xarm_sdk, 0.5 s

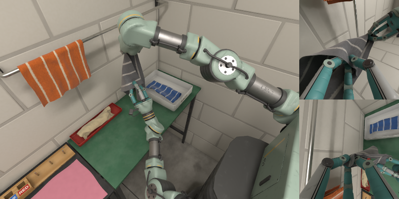R 725 -91 1287, 60 -48 -64, -50 40 -77, 0, tips 0 -8 147, 0 5 145, -7 0 147. L 694 -63 1119, 71 -28 65, -57 32 76, 0, tips 0 6 148, 4 -5 146, -5 -6 147. Base. Camera 260 355 1625, 44 -54 -72, -79 -61 -3
right.set_servo_cartesian([725.2, -90.8, 1286.9, -130.0, 0.1, -128.5])
right.set_gripper_position(0)
right.move_thumb(0.0, -7.6, 146.7)
right.move_index(0.4, 5.4, 145.0)
right.move_middle(-7.5, -0.1, 147.5)
left.set_servo_cartesian([693.6, -62.9, 1119.4, 49.3, 3.7, 65.3])
left.set_gripper_position(0)
left.move_thumb(0.0, 6.3, 148.3)
left.move_index(4.0, -4.9, 145.7)
left.move_middle(-4.9, -6.2, 147.0)
base.move(0.0, 0.0, 0.0)

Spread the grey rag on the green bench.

right.set_servo_cartesian([725.0, -90.7, 1287.0, -130.0, 0.1, -128.5])
right.set_gripper_position(298)
right.move_thumb(0.0, 24.9, 122.5)
right.move_index(-31.0, -18.2, 108.5)
right.move_middle(33.6, -19.0, 107.0)
left.set_servo_cartesian([693.4, -62.8, 1119.5, 49.3, 3.7, 65.3])
left.set_gripper_position(303)
left.move_thumb(0.0, -28.9, 121.3)
left.move_index(-29.9, 17.1, 110.2)
left.move_middle(31.4, 18.2, 107.5)
base.move(0.0, 0.1, 0.0)
